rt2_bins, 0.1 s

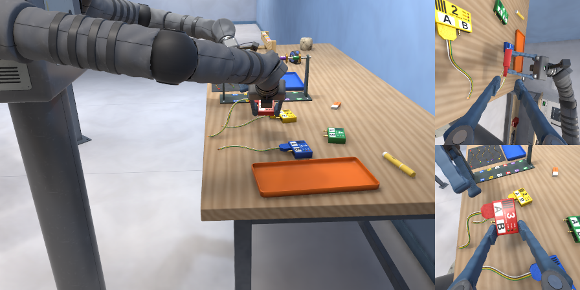R 624 137 893, 8 73 -68, 99 -11 0, 49. L 563 240 950, 26 -81 -53, -6 -56 83, 34. Camera 490 -1011 1308, -1 91 -42, 100 0 -3

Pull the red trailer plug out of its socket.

0 128 128 128 128 128 128 175 128 128 128 128 128 128 186
